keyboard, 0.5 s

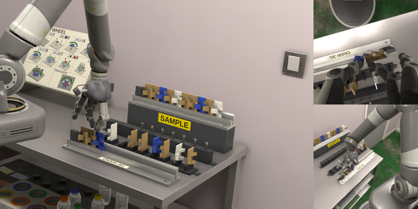R -179 648 1829, -4 100 5, -61 -7 79, 11, tips 0 -19 176, 30 100 175, 0 15 178, -30 102 174. Base. Camera 775, 2 29 96, 100 -8 0

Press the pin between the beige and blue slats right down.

> d8 r16 s15 i5 j4 z6 thumb 0 -1 0 index 0 18 -12 middle 0 3 0 ring 0 18 -13
